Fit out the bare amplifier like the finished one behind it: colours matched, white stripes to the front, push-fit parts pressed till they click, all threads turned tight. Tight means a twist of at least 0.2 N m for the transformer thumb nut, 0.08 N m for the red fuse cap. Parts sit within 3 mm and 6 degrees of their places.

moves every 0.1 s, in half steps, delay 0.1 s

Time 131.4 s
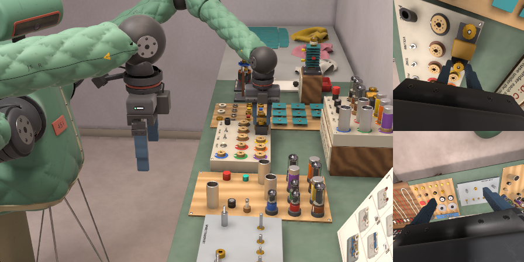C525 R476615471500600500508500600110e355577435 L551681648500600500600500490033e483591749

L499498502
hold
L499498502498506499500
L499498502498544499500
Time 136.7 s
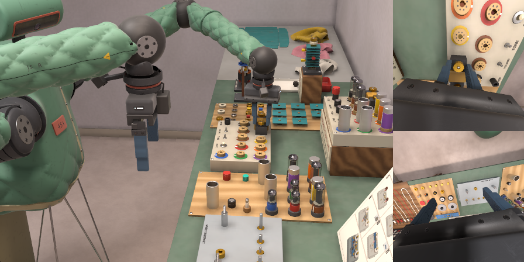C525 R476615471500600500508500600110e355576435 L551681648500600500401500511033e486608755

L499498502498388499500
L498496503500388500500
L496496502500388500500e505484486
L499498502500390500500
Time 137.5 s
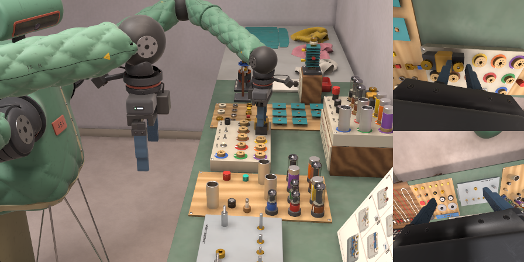C525 R476615471500600500508500600110e355577435 L551681648500600500489500401033e485601753

L497496500500388500500e503480485
L499498502500388500500
L499498502500388500500e504478483
L498498503500388500500
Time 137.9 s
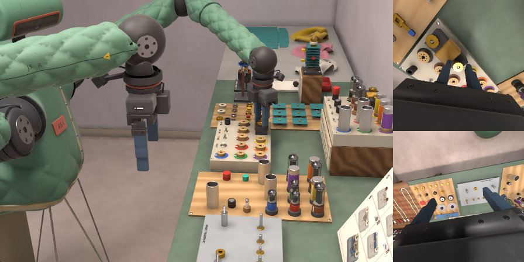C525 R476615471500600500508500600110e355577435 L551681648500600500563500422033e484597752

L499496502500390500500
L499498502500388500500e504478481
L499496502500412500500
L498496503501452498500
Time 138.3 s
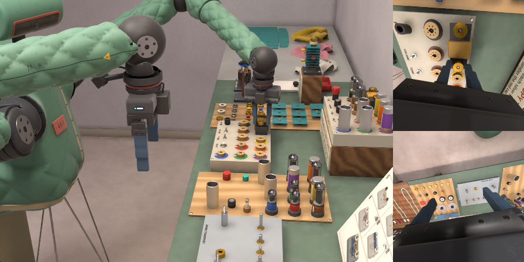C525 R476615471500600500508500600110e355576435 L551681648500600500599500484033e483591750

hold
L499498502
hold
hold
L498498503500500500467
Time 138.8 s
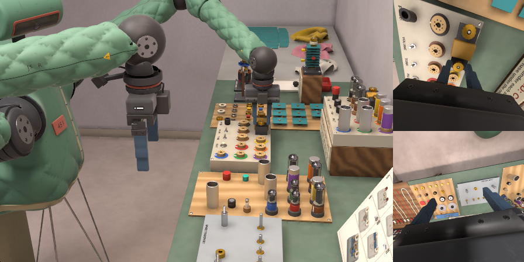C525 R476615471500600500508500600110e355576435 L551681648500600500600500490033e483591749

hold
hold
L499496502
L499496502498508499500
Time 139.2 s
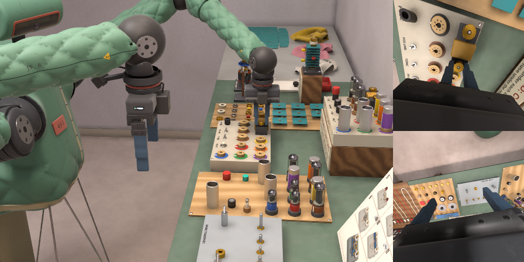C525 R475615471500600500508500600110e355576435 L551681648500600501600500490022e483591749

L499496502498544499500
L499496502500584500500
L499496502500606500500e512528501
L499496502500612500500
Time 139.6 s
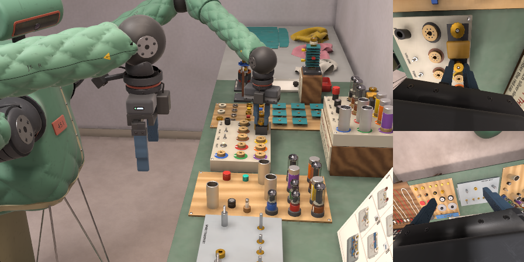C525 R476615471500600500508500600110e355576435 L551681648500600500583500444022e484595751

L499496502500610500500e510526500
L499496502499612502500
L499496502500612500500e511524498
L499496502500612500500
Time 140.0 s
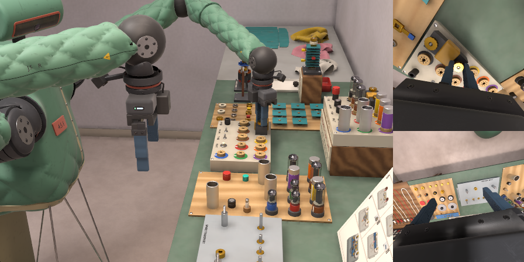C525 R476615471500600500508500600110e355577435 L551681648500600500521500402022e484600753

L499496502500614500500
L499496502500612500500e511522495
L499496502500610500500
L499496502500610500500
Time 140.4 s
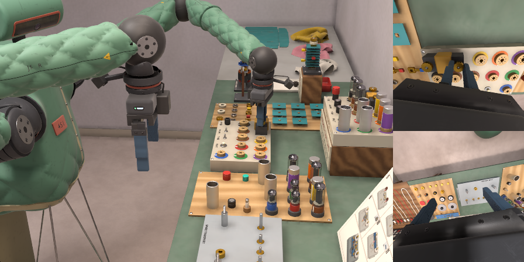C525 R476615471500600500508500600110e355577435 L551681648500600500446500416022e485603754

L499496502500614500500e510522497
L499496502500612500500
L499496502500612500500
L499496502500612500500e510522497
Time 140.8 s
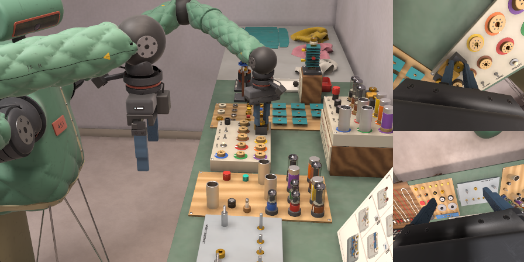C525 R475615471500600500508500600110e355577435 L551681648500600500402500479022e485608755

L499496502500612500500
L499496502500610500500e508514496
L499496502500610500500
L499496502500612500500e508516496
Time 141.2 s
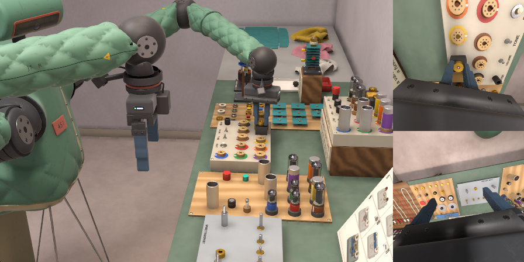C525 R475615471500600500508500600110e355577435 L551681648500600500416500554022e486611756

L499496502500614500500
L499496502500610500500e507516497
L499496502500610500500
L499496502500612500500e507512493
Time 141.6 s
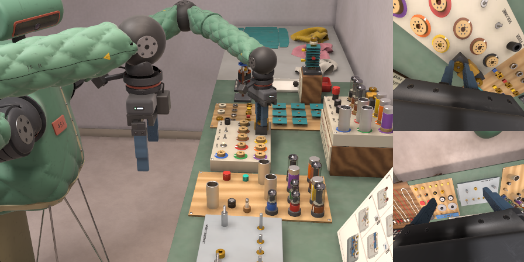C525 R476615471500600500508500600110e355577435 L551681648500600501480500598022e486614756

L499496502499612502500
L499496502500610500500
L499496502500610500500e508516496
L499496502499606502500
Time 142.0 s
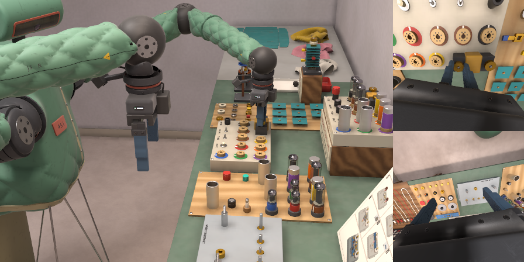C525 R476615471500600500508500600110e355577435 L551681649500600501555499583022e487617757

L499496502499568502500
hold
L499496502498504499500
hold
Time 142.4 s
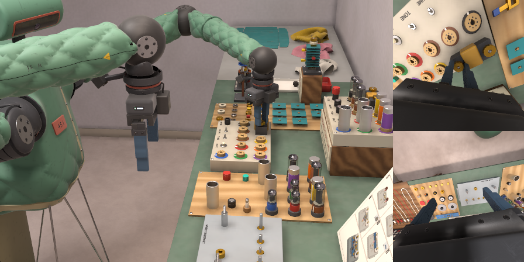C525 R476615471500600500508500600110e355577435 L551681649500600500577500563022e487618757

hold
L499496502498500499511
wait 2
L497498500500500500500
L497498500500494500500
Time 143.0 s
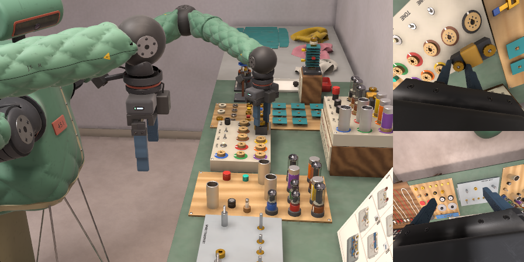C525 R475615471500600500508500600110e355577435 L551681648500600500577500563033e487618757

L499498502500456500500e506496492
L499498502500416500500
L499496502500394500500e504488491
L496498502498388499500
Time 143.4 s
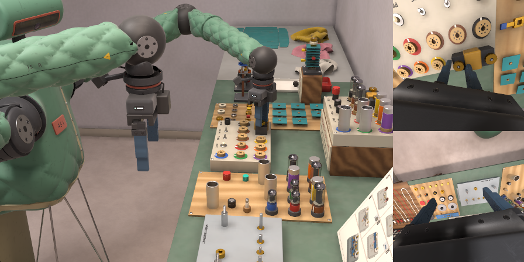C525 R476615471500600500508500600110e355577435 L551681648500600500539500592033e487616757

L498498503498390499500e502490494
L499498502500390500500
L499496502500388500500e505486489
L499498502500390500500
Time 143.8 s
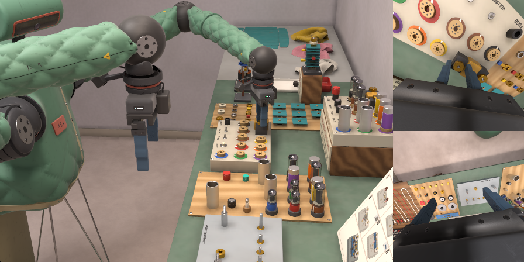C525 R475615471500600500508500600110e355577435 L551681648500600500462500592033e486613756

L499496502498392499500e503484490
L499498502498388499500
L496496502500390500500
L496498502500390500500e505488489
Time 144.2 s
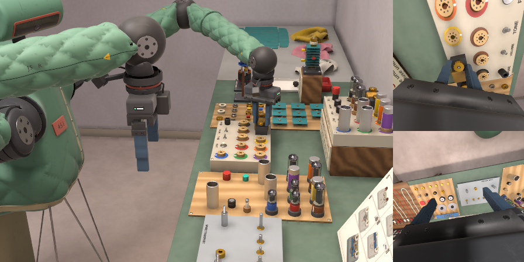C525 R475615471500600500508500600110e355577435 L551681648500600500408500540033e486610756

L499498502500388500500
L499496502500390500500
L499498502500388500500e504488491
L498498503498388499500
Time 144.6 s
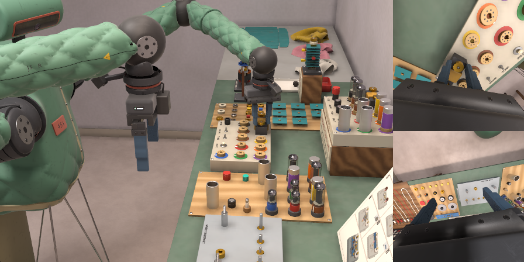C525 R476615471500600500508500600110e355577435 L551681648500600500407500462033e486607755

L498498503498390499500e501484491
L498498503500388500500
L499496502500388500500e504480483
L499496502500388500500
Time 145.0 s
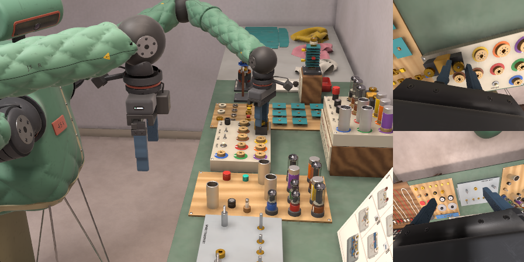C525 R475615471500600500508500600110e355577435 L551681648500600500461500408033e485603754

L499496502500388500500
L497498500500388500500e505484486
L499498502500390500500
L498498503500388500500e503476482
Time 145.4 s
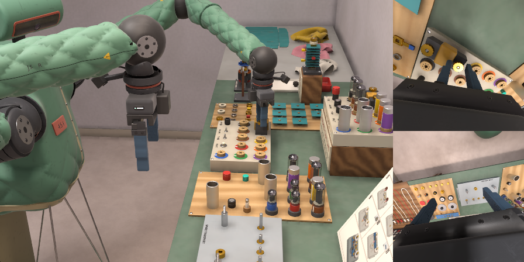C525 R476615471500600500508500600110e355577435 L551681648500600500538500407033e484599753

L498498503500390500500
L497496500500390500500
L499498502500390500500e506480482
L499498502500396500500
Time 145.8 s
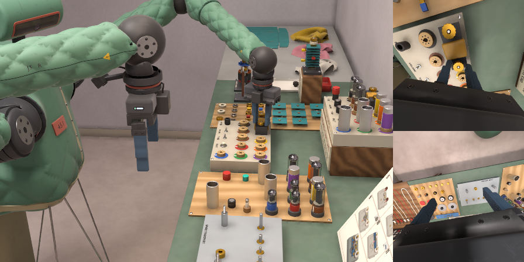C525 R475615471500600500508500600110e355577435 L551681648500600500592500461033e483594751

L498496503500434500500
L496498502500472500500
hold
L499498502
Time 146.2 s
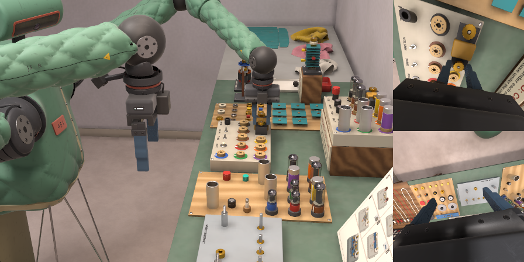C525 R476615471500600500508500600110e355576435 L551681648500600500599500490033e483592750

L499496502500500500467
hold
hold
L499498502
L499498502500508500500
